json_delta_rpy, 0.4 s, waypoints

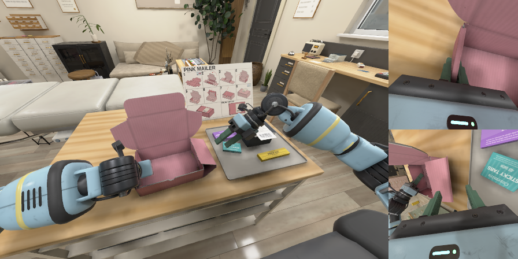R 516 -212 97, 8 66 -75, 16 -75 -64, 58. L 518 113 26, 58 5 -81, 8 -100 0, 11. Base. Head -14 41. Camera 208 -20 458, 74 -18 -65, -24 -97 0

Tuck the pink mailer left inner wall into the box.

{"right": {"position": {"x": 0.8, "y": -0.8, "z": 0.0}, "rotation": {"roll": 0.1, "pitch": 0.5, "yaw": -0.6}}, "left": {"position": {"x": 0.9, "y": -0.6, "z": -16.8}, "rotation": {"roll": 0.4, "pitch": -1.5, "yaw": -0.6}, "grip": 0.06}, "base": {"forward": 0.2, "left": -0.5, "turn_left": 0.0}, "head": {"pan": 0.1, "tilt": 0.0}}
